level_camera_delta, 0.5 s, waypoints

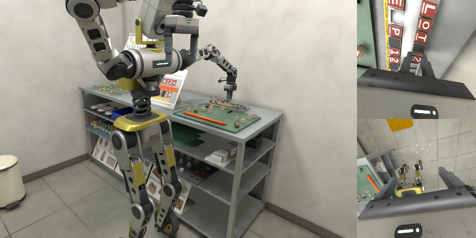R 11 59 750, 0 100 0, -64 0 -76, 110. L 392 427 1657, 0 100 0, 64 0 77, 25. Base. Camera 1326, 1 34 94, 100 -2 0

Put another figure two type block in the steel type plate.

R500500500 L500514500500500500490 B500500500
